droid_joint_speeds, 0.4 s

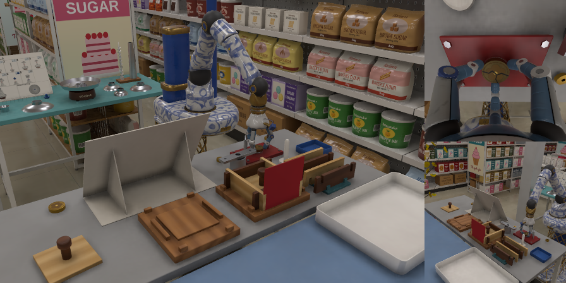R joints 19 34 22 108 -17 42 133, 508 -5 39, 1 1 -100, -50 -86 -1, 48, tips 0 -32 146, 28 17 146, -28 16 146. Torso joints 507. Base. Camera 1604 -944 700, -76 50 -41, 55 83 -1

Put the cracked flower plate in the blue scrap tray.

[0.01, -0.05, 0.02, -0.01, 0.03, 0.06, -0.03, 0.78, 0.000, 0.011, -0.005, -0.012, -0.007, -0.004, 0.013, -0.007, -0.004, 0.000, 0.000, 0.000, 0.000]
